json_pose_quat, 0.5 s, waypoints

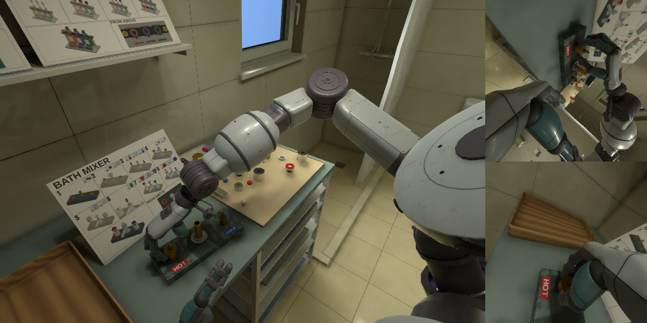R 716 187 869, -1 0 -100, 48 88 0, 29, tips 22 34 153, 35 81 154, 8 86 154. L 502 179 973, 7 -85 53, -45 44 78, 119, tips 21 14 152, 30 -130 154, 6 -130 154. Base. Camera 236 388 1504, 56 -61 -56, -75 -67 -1
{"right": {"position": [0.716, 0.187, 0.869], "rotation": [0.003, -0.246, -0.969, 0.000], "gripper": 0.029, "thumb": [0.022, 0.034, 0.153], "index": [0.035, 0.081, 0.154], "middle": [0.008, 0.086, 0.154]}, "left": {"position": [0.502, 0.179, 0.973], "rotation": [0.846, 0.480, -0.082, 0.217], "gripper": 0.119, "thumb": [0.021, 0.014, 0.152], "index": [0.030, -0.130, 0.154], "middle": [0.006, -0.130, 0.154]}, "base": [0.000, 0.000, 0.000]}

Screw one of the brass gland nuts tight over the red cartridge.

{"right": {"position": [0.718, 0.189, 0.868], "rotation": [0.000, -0.542, -0.841, 0.000], "gripper": 0.014, "thumb": [0.024, 0.061, 0.144], "index": [0.032, 0.068, 0.150], "middle": [0.008, 0.072, 0.149]}, "left": {"position": [0.503, 0.178, 0.972], "rotation": [0.845, 0.481, -0.081, 0.217]}}
